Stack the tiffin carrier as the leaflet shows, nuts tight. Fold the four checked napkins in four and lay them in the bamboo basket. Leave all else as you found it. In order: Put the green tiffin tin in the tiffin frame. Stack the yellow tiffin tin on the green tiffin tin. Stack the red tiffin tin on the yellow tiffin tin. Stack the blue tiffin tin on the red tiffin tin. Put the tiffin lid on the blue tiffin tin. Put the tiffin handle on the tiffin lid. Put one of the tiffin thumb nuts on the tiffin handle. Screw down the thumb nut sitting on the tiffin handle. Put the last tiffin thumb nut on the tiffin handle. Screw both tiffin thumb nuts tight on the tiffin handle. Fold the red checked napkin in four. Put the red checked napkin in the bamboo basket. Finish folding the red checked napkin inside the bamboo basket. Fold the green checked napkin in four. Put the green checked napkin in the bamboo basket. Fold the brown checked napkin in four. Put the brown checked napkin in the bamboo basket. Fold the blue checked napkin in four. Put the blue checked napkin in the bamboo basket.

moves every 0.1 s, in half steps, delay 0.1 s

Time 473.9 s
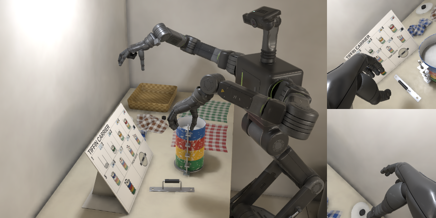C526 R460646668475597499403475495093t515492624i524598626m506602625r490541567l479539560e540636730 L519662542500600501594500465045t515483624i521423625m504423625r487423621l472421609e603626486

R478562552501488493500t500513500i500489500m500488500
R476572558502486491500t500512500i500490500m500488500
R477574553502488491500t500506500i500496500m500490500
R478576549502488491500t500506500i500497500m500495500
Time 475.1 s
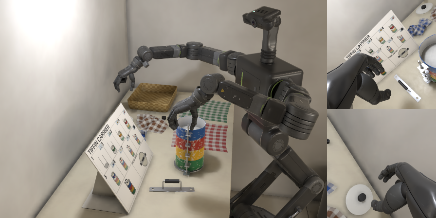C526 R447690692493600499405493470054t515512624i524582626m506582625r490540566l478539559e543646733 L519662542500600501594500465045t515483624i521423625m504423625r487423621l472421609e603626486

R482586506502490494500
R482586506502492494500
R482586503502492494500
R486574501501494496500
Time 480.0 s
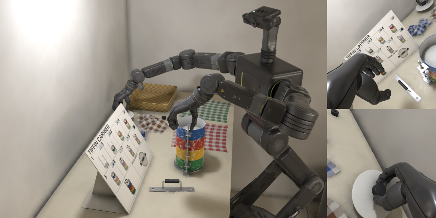C526 R442719694499600500408499460025t515525624i524565625m505566625r490541557l478541552e537654727 L519662542500600501594500465045t515483624i521423625m504423625r487423621l472421609e603626486

R508460496
R507476498
hold
hold
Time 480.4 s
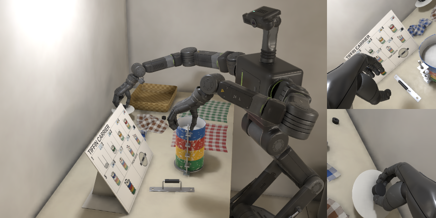C526 R443713694500600500408500460025t515525624i524565625m505566625r490543556l478542551e538652728 L519662542500600501594500465045t515483624i521423625m504423625r487423621l472421609e603626486

hold
R515482491500498500500
R530464483500494500500
R547444474500492500500
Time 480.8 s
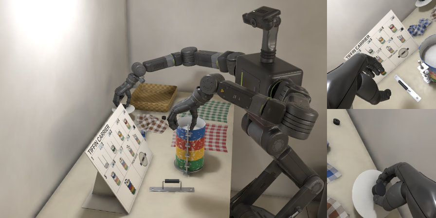C526 R446710692500600500409500459025t515525624i524565625m505566625r490543556l478542551e540651730 L519662542500600501594500465045t515483624i521423625m504423625r487423621l472421609e603626486

R558434467500490500500
R564430462500488500500
R564430459500488500500
R564436457501488498500
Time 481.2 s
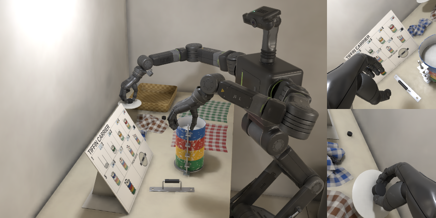C526 R457698686499600500412500452025t515525624i524565625m505566625r490543556l478542551e546647735 L519662542500600501594500465045t515483624i521423625m504423625r487423621l472421609e603626486

R561436454498488499500
R560440451498486499500
R560442451498488499500
R560446448501488498500
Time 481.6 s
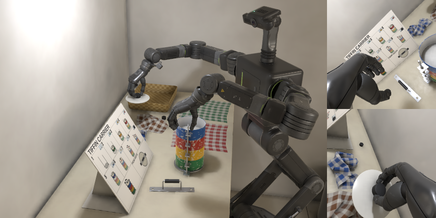C526 R469686677500600500416500445025t515525624i524565625m505566625r490543556l478542551e550645738 L519662542500600501594500465045t515483624i521423625m504423625r487423621l472421609e603626486

R559450447500488500500
R557454446500486500500
R557456443498486499500e497488500
R557458440498486499500e491486495
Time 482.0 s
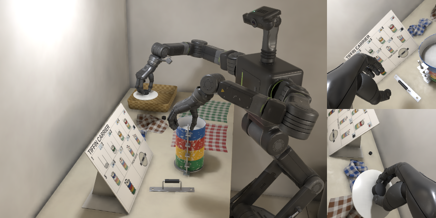C526 R480677667499600500421500438025t515525624i524565625m505566625r490543556l478542551e551643738 L519662542500600501594500465045t515483624i521423625m504423625r487423621l472421609e603626486

R556460438500488500500
R558462436501486498500
R556462432501486498500
R555464429500486500500
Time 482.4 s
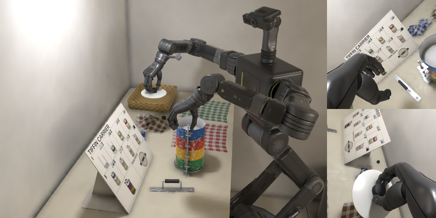C526 R491670654500600500427500431025t515525624i524565625m505566625r490543556l478542551e547641736 L519661542500600501594500465045t515483624i521423625m504423625r487423621l472421609e603626486

R554464428500486500500
R555464426500486500500
R555466423498486499500
R555470421498486499500
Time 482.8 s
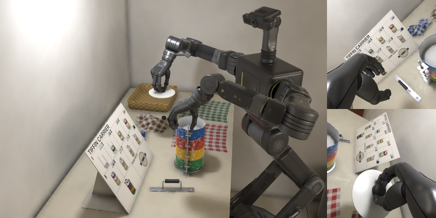C526 R501664640500600500434500425025t515525624i524565625m505566625r490543556l478542551e539639730 L519662542500600501594500465045t515483624i521423625m504423625r487423621l472421609e603626486

R553474419500486500500e449476448
R553476419500486500500e450474444
R552480421500486500500e451476440
R550484420498486499500e452480435
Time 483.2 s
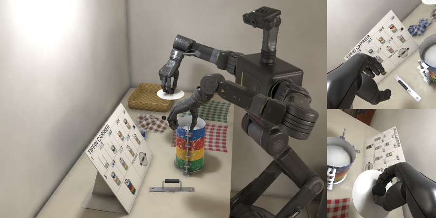C526 R511660624500600500441500419025t515525624i524565625m505566625r490543556l478542551e529634719 L519662542500600501594500465045t515483624i521423625m504423625r487423621l472421609e603626486

R547488420498486499500e456480428
R547494414500488500500e452482420
R548500410500490500500e454482411
R550502401500490500500e457478398
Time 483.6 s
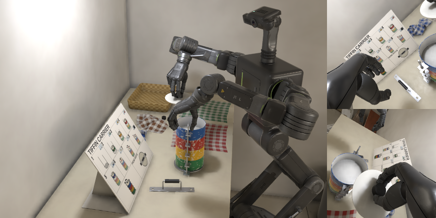C526 R520659607500600501448500414025t515525624i524565625m505566625r490543556l478542551e520631703 L519662542500600501594500465045t515483624i521423625m504423625r487423621l472421609e603626486

R550506398498490499500e464480393
R543512409499492502500
R535518428499492502500
R521534458
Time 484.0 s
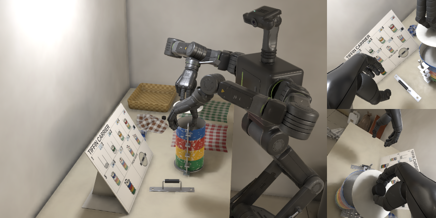C526 R528661589500600501454500411025t515525624i524565625m505566625r490543556l478542551e514628684 L519662542500600501594500465045t515483624i521423625m504423625r487423621l472421609e603626486

R511550483498496499500
R503556500
R503552505
R502532504
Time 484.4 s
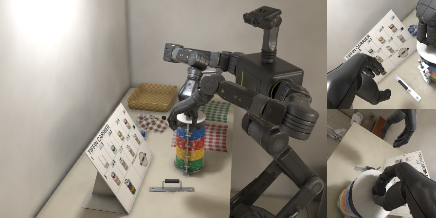C526 R530671587500600500455500411025t515525624i524565625m505566625r490543556l478542551e513634682 L519662542500600501594500465045t515483624i521423625m504423625r487423621l472421609e603626486

hold
hold
hold
hold
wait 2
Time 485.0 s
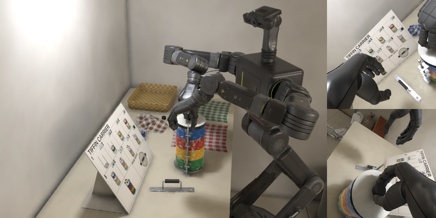C526 R530673587500600500455500411025t515525624i524565625m505566625r490543556l478542551e513635682 L519662542500600501594500465045t515483624i521423625m504423625r487423621l472421609e603626486

R501498506
hold
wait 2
R500500503
R502504501
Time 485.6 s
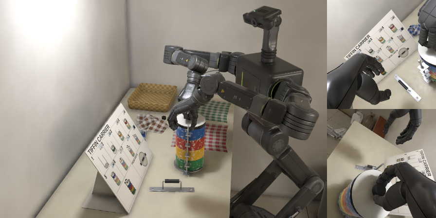C526 R529673587500600500455500411025t515525624i524565625m505566625r490543556l478542551e513635683 L519662542500600501594500465045t515483624i521423625m504423625r487423621l472421609e603626486

R502508501
R503510503
R503512503
R503512503
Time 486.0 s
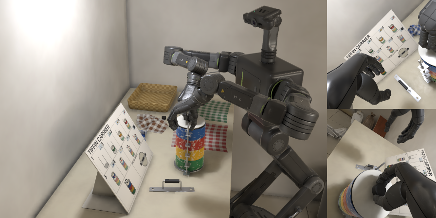C526 R529676587500600500455500411025t515525624i524565625m505566625r490543556l478542551e513637683 L519662542500600501594500465045t515483624i521423625m504423625r487423621l472421609e603626486

R503510503
R502506504
R500502503
hold
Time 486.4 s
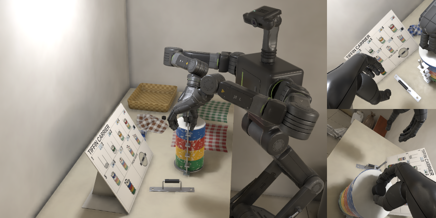C526 R530677587500600500455500411025t515525624i524565625m505566625r490543556l478542551e513638683 L519662542500600501594500465045t515483624i521423625m504423625r487423621l472421609e603626486

hold
Rt501514496i498492498m500494498
Rt500501500i500500501m500499500
Rt500499500i500501500m500501500
Rt500499500i500502500m500502500
Rt500499500i500502499m500502500
Rt500498500i500503500m500503500
Rt500492500i500509500m500508500r500499504l501498502
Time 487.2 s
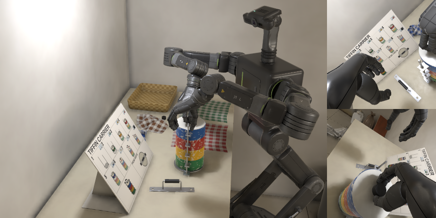C526 R529677587500600500455500411031t515522624i524568625m505569625r490543556l478542551e513638683 L519662542500600501594500465045t515483624i521423625m504423625r487423621l472421609e603626486

Rt500491500i500511500m500510500l500499502
Rt500493500m501508500r500498507l500499504
Rt500497500l500499503
Rr500500504l501497504
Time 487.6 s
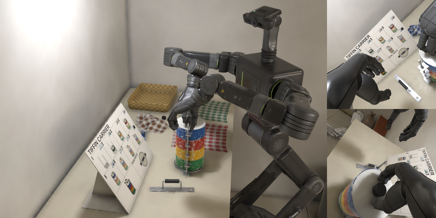C526 R529677587500600500455500411049t515514624i524579625m506579625r490541561l478541554e513638683 L519662542500600501594500465045t515483624i521423625m504423625r487423621l472421609e603626486

Rr500500502l501498503
Rr500500502l501499504
hold
Rr500500501
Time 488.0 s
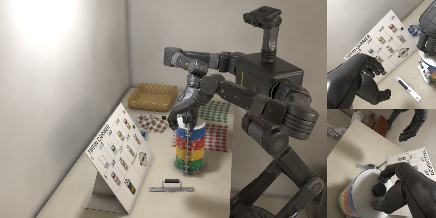C526 R529677587500600500455500411050t515514624i524579625m506579625r490541565l479539558e513638683 L519662542500600501594500465045t515483624i521423625m504423625r487423621l472421609e603626486

Rr500499501
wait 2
Lt500503501i500496501m500498500r500501500
Lt500512502i501486502m501491501r501512496l501507500
Lt500521501i502480501m502481501r502533476l504523493
Lt500524498i502476498m502475500r502536456l506538473
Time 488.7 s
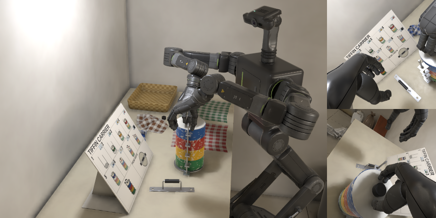C526 R529677587500600500455500411050t515514624i524579625m506579625r490540566l479539559e513638683 L519662542500600501594500465059t515490626i522414627m504418626r488430619l473424609e603626486

Lt500518497m502479499r503522452l505532458
Lr501506468l503516460
Ll500503477
Lr500499497l501500494
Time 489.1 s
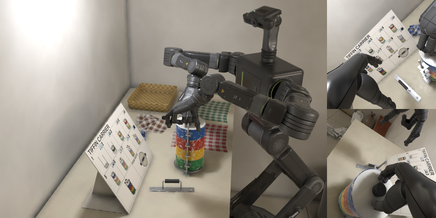C526 R529677587500600500455500411050t515514624i524579625m506579625r490540566l479539559e513638683 L519662542500600501594500465096t515512623i523395624m506394626r490460568l479461565e603626486

R503496503 L502498501t500497501i500503501m500503500r500500499l501500497
R503486503 L494502495500508500500t500492502i500508501m500508500r500500499l501500498
R503474503 L486506489500516500500t500489501i500511501m500512500
R502460501e502470501 L477512481500526500500t500489501i500512500m500511500
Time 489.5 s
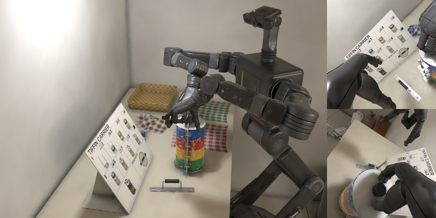C526 R530676587500600500455500411050t515514624i524579625m506579625r490540566l479539559e513637683 L519662541500600501593500462093t515508624i523400626m506399626r490460566l479461560e603627486

R502452501 L472518477499532502500t500490500i500510500m500511500
R502450504 L471522476499534502500t500490500i500511500m500512500
R505454509 L474524481500534500500t500490500i501511500m500512500
R508456522 L477526484500536500500t500490500i501511500m500512500
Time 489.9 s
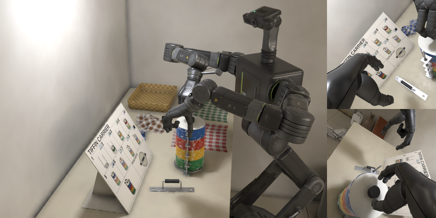C526 R530668587500600500455500411050t515514624i524579625m506579625r490540566l479539559e514631683 L513666536500600500583500444065t515494625i523414626m506414626r490460566l479461560e599631486

R511458534 L479528488500536500500t500490500i500509500m500507500
R510464544 L481528492499536502500t500491500m500505500
R508468548 L484530495499536502500t500498499m500503499
R503476547 L487530497499534502500t501486497i499510498m500511497r500500498l500500498
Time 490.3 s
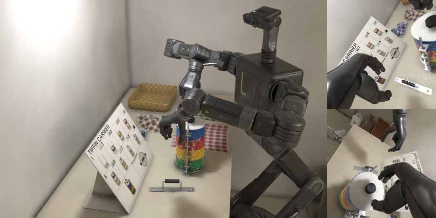C526 R531660594500600500455500411050t515514624i524579625m506579625r490540566l479539559e516628690 L509672534500600500566500425044t515483625i524425626m506423626r490460566l479461560e593636488

R499482546 L491532498500536500500t500498500i500501500m500502500r500499500l500500499
R496486543 L496532499500536500500t501489499i500505499m500504499r500500499e474514513
R493486543 L497532503500536500500t500504501i501495500m500496501r500500501l500500501
R493488546 L502534510500534500500i500497500
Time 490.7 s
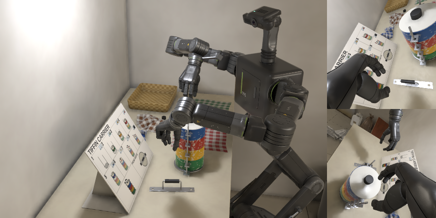C526 R531657602500600500455500411050t515514624i524579625m506579625r490540566l479539559e519628698 L507679533500600500547500412032t516475624i523429625m506428624r490460565l479461559e588639490

R493488546 L505534519500534500500m500497501
R492490548 L507536526499534502500
R491490549 L507540532499536502500
R489492551 L509544530500536500500
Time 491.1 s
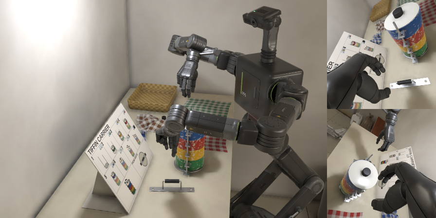C526 R529655611500600500455500411050t515514624i524579625m506579625r490540566l479539559e523630708 L507686536500600500525500403039t515480624i523426625m506426625r490460566l479461560e583643493

R489494551 L508546528500534500500
R487494551 L506552521500532500500
R485494553 L504560511500526500500e478524518
R483494553e539508550 L502572504500516500500e487526513
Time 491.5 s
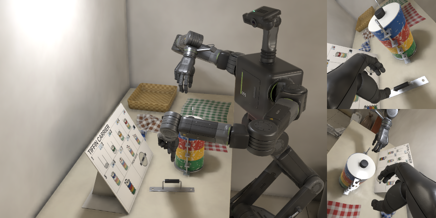C526 R526654621500600500455500411050t515514624i524579625m506579625r490540566l479539559e529633718 L508696541500600500502500400039t515480624i523426625m506426625r490460566l479461560e578649497

R483494553 L502582501
R485496544 L503574500
R489496532 L503556500
R495498516 L501528498
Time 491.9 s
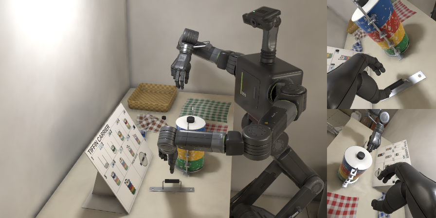C526 R522653631500600500455500411050t515514624i524579625m506579625r490540566l479539559e536634726 L508711542500600500497500400039t515480624i523426625m506426625r490460566l479461560e577655498

L501510498
hold
hold
hold
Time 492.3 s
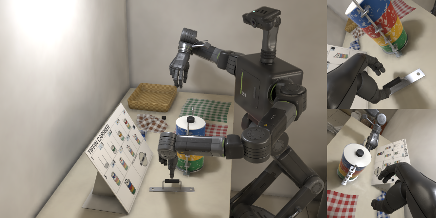C526 R522653632500600500455500411050t515514624i524579625m506579625r490540566l479539559e536634726 L508714542500600500497500400039t515480624i523426625m506426625r490460566l479461560e577656499

hold
R504498498
hold
R504498498
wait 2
L503504500
L503514500
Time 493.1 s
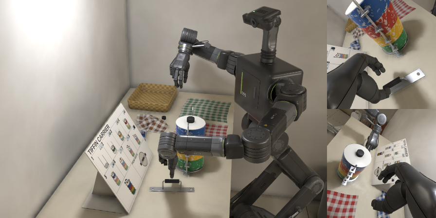C526 R522653632500600500455500411050t515514624i524579625m506579625r490540566l479539559e536634726 L508714541500600500497500400039t515480624i523426625m506426625r490460566l479461560e577656499

L503526500
L502532501
L502536501
L503536500
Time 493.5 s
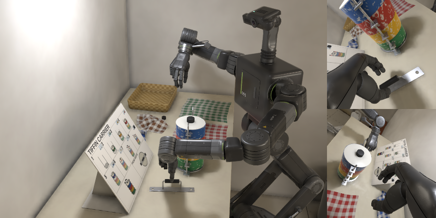C526 R522653632500600500455500411050t515514624i524579625m506579625r490540566l479539559e536634726 L508720542500600500497500400039t515480624i523426625m506426625r490460566l479461560e577659500

L501530498
L503520500
L501508498
L503502500
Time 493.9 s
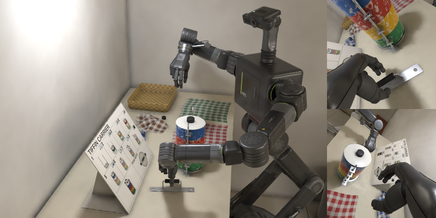C526 R522653632500600500455500411050t515514624i524579625m506579625r490540566l479539559e536634726 L508725542500600500497500400039t515480624i523426625m506426625r490460566l479461560e577662500

hold
hold
Lt500495500i500504500m500505500
hold
Lt500495500i500504500m500505500
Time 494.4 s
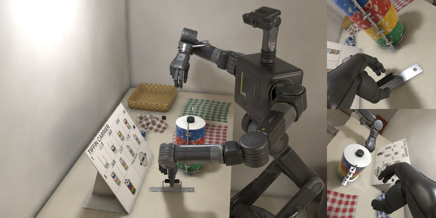C526 R522653632500600500455500411050t515514624i524579625m506579625r490540566l479539559e536634726 L508725541500600500497500400033t515477624i523429625m506429625r490460566l479461560e577662501

Lt500496500i500504500m500505500
Lt500497500i500504500m500505500
Lt500497500i500504500m500505500
Lt500496500i500504500m500505500
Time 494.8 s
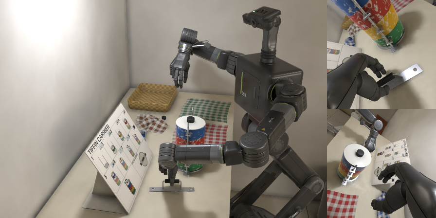C526 R522653632500600500455500411050t515514624i524579625m506579625r490540566l479539559e536634726 L508725541500600500497500400024t516473624i523433625m506435625r490460566l479461560e577662501

Li500504500m500505500
Lt499496500i500504500m500505500
Lt499496500i500504500m500505500
Li500504500m500505500
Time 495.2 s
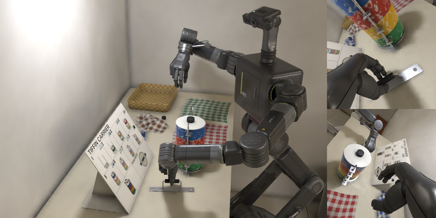C526 R522653632500600500455500411050t515514624i524579625m506579625r490540566l479539559e536634726 L508725541500600500497500400015t515469624i523438625m506440625r490460566l479461560e577662501

Lt500501500i500504500m500501500
Li500504500m500500499
Li500505500
Lt500498500i501500500m500501500
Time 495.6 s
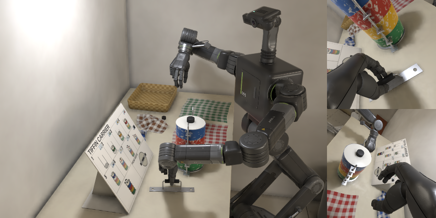C526 R522653632500600500455500411050t515514624i524579625m506579625r490540566l479539559e536634726 L508725542500600500497500400014t515471625i523442626m506441625r490460566l479461560e577662501

Lt501487497i499503498m500506498r500500499l500500499
Lt502478493i498507497m499510496r500500497l501500497
Lt503473490i498512495m499513494
Lt502475490r500500497l501499497
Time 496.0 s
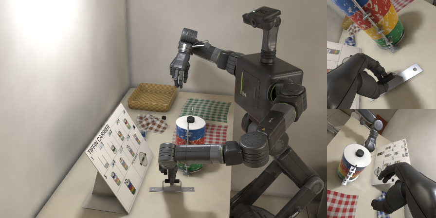C526 R522653632500600500455500411050t515514624i524579625m506579625r490540566l479539559e536634726 L508725541500600500497500400010t515467624i523442625m506442625r490460564l479461557e577662501

Li498513495r500500497l501499497
hold
Lt502476491m499513494r500500497l500500498
Lr500500497l500500498
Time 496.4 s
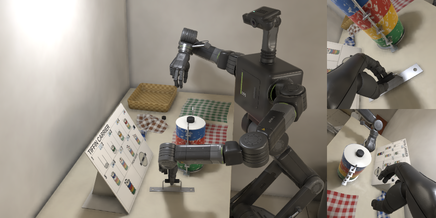C526 R522653632500600500455500411050t515514624i524579625m506579625r490540566l479539559e536634726 L508725541500600500497500400010t515467624i524442625m507442625r490460561l479460554e577662500

L501494498e498490499
L501482496r500499498l500499498
L499468494
L501450493
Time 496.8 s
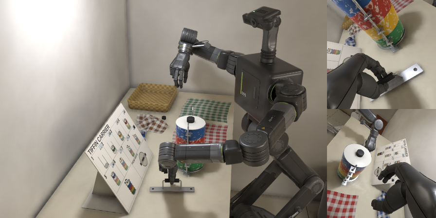C526 R522653632500600500455500411050t515514624i524579625m506579625r490540566l479539559e536634726 L508722541500600500497500400010t515467624i524442625m507442625r490459558l479460552e577659500

L500436490r500499499l500499499
L500428487
L499430489
L500444490r499499499
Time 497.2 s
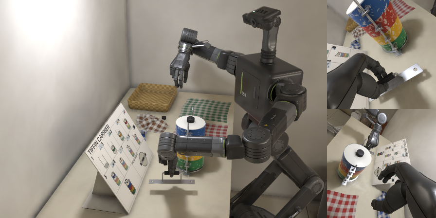C526 R522653632500600500455500411050t515514624i524579625m506579625r490540566l479539559e536634726 L508710539500600500497500400010t515467624i524442625m507442625r490458557l478459551e578654498

L501458493e497476497
L501478496
hold
hold
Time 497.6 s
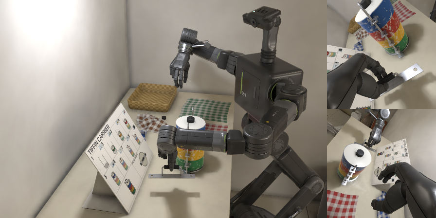C526 R522653632500600500455500411050t515514624i524579625m506579625r490540566l479539559e536634726 L508705538500600500497500400010t515467624i524442625m507442625r490458556l478458551e578651498

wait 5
L499476494500498500500
L499450486500494500500
L498420480500490500500
L498408480500486500500
